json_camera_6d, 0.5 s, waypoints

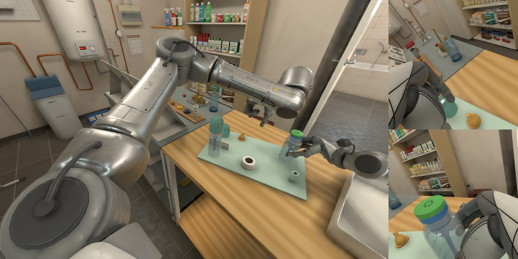R 392 77 615, -69 22 69, 52 -51 68, 49, tips 13 18 134, 25 83 135, 7 84 135, -11 80 131. L 266 -45 645, 8 74 67, 46 57 -68, 34, tips 13 -16 134, 16 -85 136, 6 -47 80, -11 -43 71. Base. Camera 500, 0 -81 -58
{"right": {"position": [0.392, 0.077, 0.615], "rotation": [-0.507, -0.829, -0.235, 0.520, -0.512, 0.683], "gripper": 0.049, "thumb": [0.013, 0.018, 0.134], "index": [0.025, 0.083, 0.135], "middle": [0.007, 0.084, 0.135], "ring": [-0.011, 0.080, 0.131]}, "left": {"position": [0.266, -0.045, 0.645], "rotation": [0.884, -0.363, 0.295, 0.461, 0.566, -0.684], "gripper": 0.034, "thumb": [0.013, -0.016, 0.134], "index": [0.016, -0.085, 0.136], "middle": [0.006, -0.047, 0.080], "ring": [-0.011, -0.043, 0.071]}, "base": [0.000, 0.000, 0.000]}

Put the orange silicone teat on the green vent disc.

{"right": {"position": [0.392, 0.078, 0.617], "rotation": [-0.508, -0.828, -0.235, 0.520, -0.513, 0.683], "gripper": 0.034, "thumb": [0.011, 0.034, 0.131], "index": [0.025, 0.075, 0.134], "middle": [0.007, 0.079, 0.134], "ring": [-0.011, 0.077, 0.131]}, "left": {"position": [0.228, -0.042, 0.689], "rotation": [0.660, -0.598, 0.455, 0.738, 0.399, -0.545], "gripper": 0.034, "thumb": [0.013, -0.016, 0.134], "index": [0.016, -0.086, 0.136], "middle": [0.006, -0.047, 0.079], "ring": [-0.011, -0.043, 0.071]}, "base": [0.000, 0.000, 0.001]}
